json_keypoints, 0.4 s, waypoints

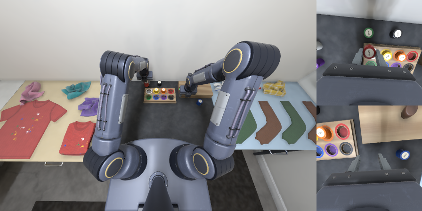R 504 -199 894, 21 0 -98, -1 -100 -1, 53. L 622 96 908, 21 0 -98, -1 -100 0, 37. Base. Head 0 60. Camera 41 0 1552, 50 0 -87, 0 -100 0
{"right": {"points": [478.4, -199.1, 1011.3, 504.0, -162.2, 894.1, 503.2, -235.3, 893.8]}, "left": {"points": [597.4, 96.6, 1025.6, 622.1, 67.8, 908.2, 622.7, 124.9, 908.2]}, "base": [0.0, 0.0, 0.000], "head": [0.001, 1.048]}

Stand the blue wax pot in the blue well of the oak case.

{"right": {"points": [464.2, -297.7, 1000.2, 489.8, -261.4, 882.9, 489.0, -334.5, 882.9]}, "left": {"points": [583.3, 4.7, 1025.3, 608.1, -22.6, 908.1, 608.7, 31.1, 908.0]}, "base": [-0.1, -0.1, 0.000]}
